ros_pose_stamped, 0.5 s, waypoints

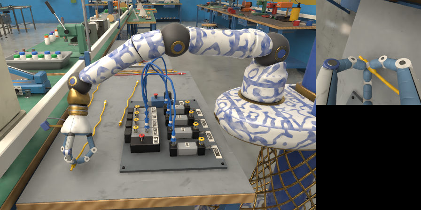R 705 182 834, 6 53 -85, -10 -84 -53, 10, tips 0 -14 130, 12 5 132, -11 4 132. Base. Camera 479 742 1309, -5 -89 -45, -100 6 -1
pose: {position: {x: 0.7048, y: 0.1820, z: 0.8342}, orientation: {x: -0.960, y: 0.058, z: -0.016, w: 0.275}}
gripper: {position: 0.0097}
thumb: {thumb_x: 0.0000, thumb_y: -0.0139, thumb_z: 0.1303}
index: {index_x: 0.0119, index_y: 0.0047, index_z: 0.1319}
middle: {middle_x: -0.0110, middle_y: 0.0042, middle_z: 0.1321}
base: {forward: 0.0000, left: 0.0000, turn_left: 0.000}

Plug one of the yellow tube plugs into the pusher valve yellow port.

pose: {position: {x: 0.7047, y: 0.1820, z: 0.8366}, orientation: {x: -0.960, y: 0.058, z: -0.015, w: 0.275}}
gripper: {position: 0.0000}
thumb: {thumb_x: 0.0000, thumb_y: -0.0123, thumb_z: 0.1304}
index: {index_x: 0.0029, index_y: 0.0029, index_z: 0.1260}
middle: {middle_x: -0.0021, middle_y: 0.0022, middle_z: 0.1261}
base: {forward: -0.0001, left: -0.0002, turn_left: 0.000}
